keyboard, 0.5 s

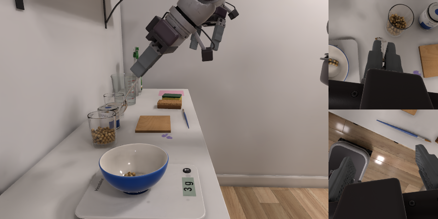R 133 7 787, -22 97 -13, -53 -1 85, 94. L -58 57 522, -67 72 19, 27 0 96, 8. Camera 285, 0 28 96, 100 0 0

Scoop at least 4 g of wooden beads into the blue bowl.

R> w1 L> a14 f2 w42 e3 j1 x8
